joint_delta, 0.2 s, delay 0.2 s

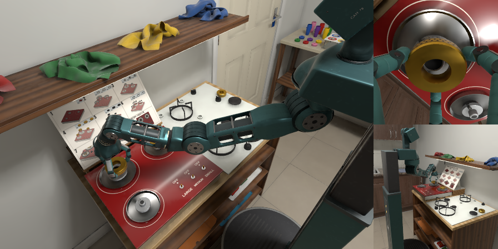R joints -42 65 45 -13 -71 -161, 577 420 129, 0 0 -100, -92 -40 0, 78, tips 0 -47 153, 42 24 153, -41 23 152. Torso joints 584. Base. Camera -42 585 834, 55 -50 -67, -71 -70 -6

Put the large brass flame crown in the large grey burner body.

R498506486498508504485t500512498i487488497m514492497 B500500500
